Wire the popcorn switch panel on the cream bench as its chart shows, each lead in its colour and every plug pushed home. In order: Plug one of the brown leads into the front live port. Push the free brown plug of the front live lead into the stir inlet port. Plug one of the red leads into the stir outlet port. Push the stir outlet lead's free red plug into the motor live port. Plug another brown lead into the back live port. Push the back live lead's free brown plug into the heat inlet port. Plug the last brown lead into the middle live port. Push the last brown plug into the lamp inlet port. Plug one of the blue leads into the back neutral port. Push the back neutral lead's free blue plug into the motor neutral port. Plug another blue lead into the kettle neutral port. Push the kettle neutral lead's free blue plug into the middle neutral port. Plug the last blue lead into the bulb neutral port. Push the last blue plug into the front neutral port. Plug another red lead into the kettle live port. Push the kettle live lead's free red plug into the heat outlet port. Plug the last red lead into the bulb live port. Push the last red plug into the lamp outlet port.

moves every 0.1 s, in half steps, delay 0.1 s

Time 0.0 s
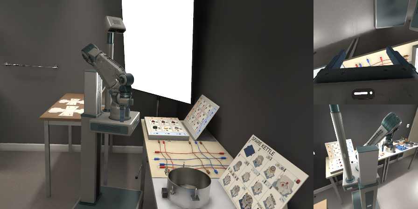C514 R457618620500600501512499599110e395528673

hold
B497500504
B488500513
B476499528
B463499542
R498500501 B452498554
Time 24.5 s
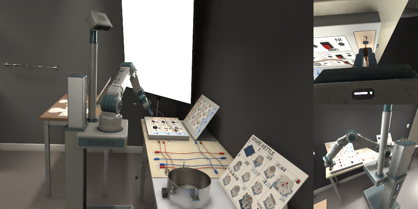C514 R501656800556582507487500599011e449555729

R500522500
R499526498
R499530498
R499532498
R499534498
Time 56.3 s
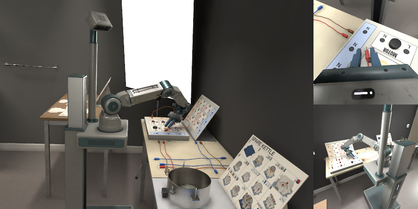C514 R528657718442562447432500574023e517579686

R498524501
R500518500
R500512500
R500506500
hold
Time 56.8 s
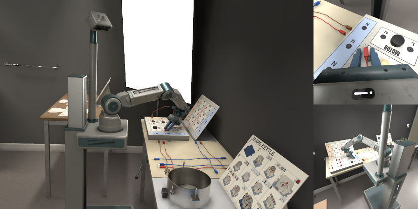C514 R528662718442562447432499573023e518583687

hold
R499498498499500498477
hold
R500500500500500500500
hold
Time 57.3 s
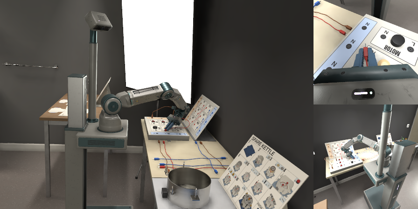C514 R528662718443562446432500573011e518583687

R500500500
hold
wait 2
R499490503
R497478504
R494460510500504496500
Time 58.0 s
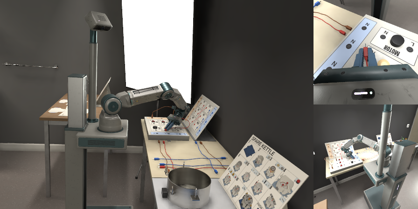C514 R528661719442562446432500573011e518583687

R491446514499508489500
R489434519498516479500
R488432520497526468500
R486436521494536454500
R486442521494542445500
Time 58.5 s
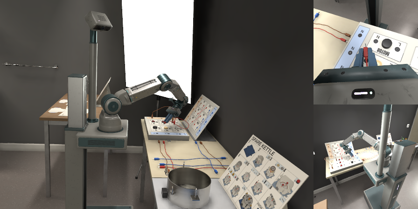C514 R525646723447571453444512582011e514568685

R482452523494546440500
R481462521496546439500e437404487
R480472522494546440500e433416496
R480480522493546438500e429426507
R478488523493548438500
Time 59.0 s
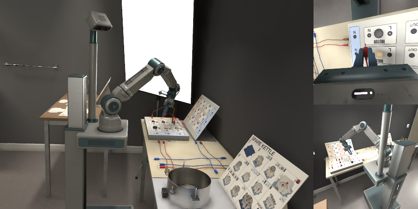C514 R521636728474590465493535594011e499543682

R475492522493546438500
R473492523493546438500
R474492524495546437500
R473498525496546439500
R473504525494544440500
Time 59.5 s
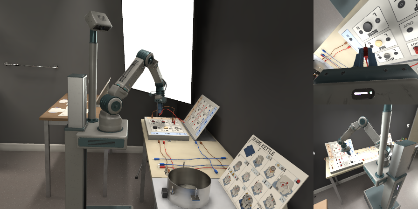C514 R514634734511592463548527583011e480530689

R471522526492542446500
R472540528493536452500
R477560525497528463500e482546570
R483570520497520472500e493552562
R490568512499512485500
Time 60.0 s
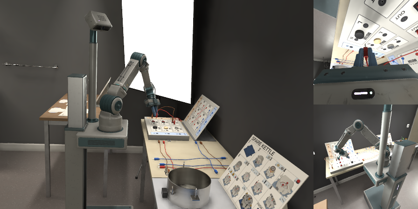C514 R508643741534581452578504563011e468535706

R495558507500506491500
R496538502
R497522499
R500510500
hold
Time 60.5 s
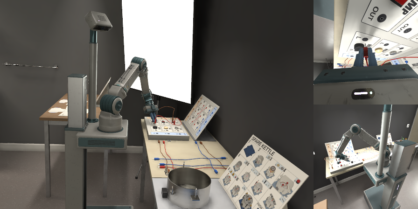C514 R507654742537579451581500559011e469544714

R500500500
hold
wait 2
R500504500
R500508500501500502500
R500512500
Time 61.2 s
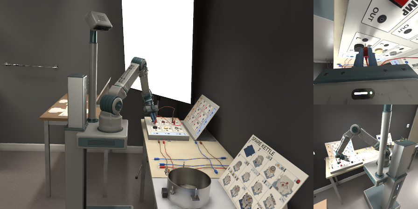C514 R507655742537579451580500559011e469544714

R500512500
R500514500
R500518500
R499522498
R499524498
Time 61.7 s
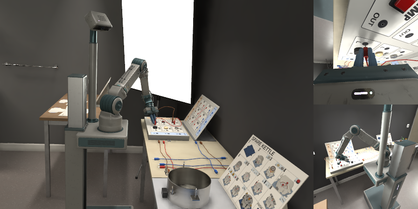C514 R507658742536579451580500559011e469546716

R499526498
R501528497
R501528497
R501526497
hold
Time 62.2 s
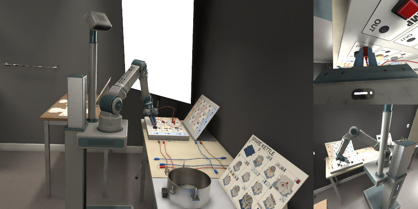C514 R507661742537578450580499559011e469549718

hold
R501518497
R499512498
R499504498
R499498498
hold
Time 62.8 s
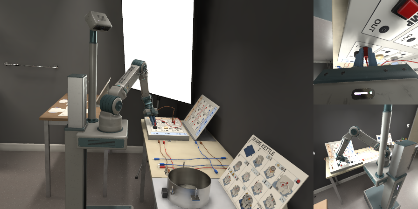C514 R507661742537579451580500559011e469548717

R499496498
hold
hold
R500500500500500500500
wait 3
R500500500500500500516
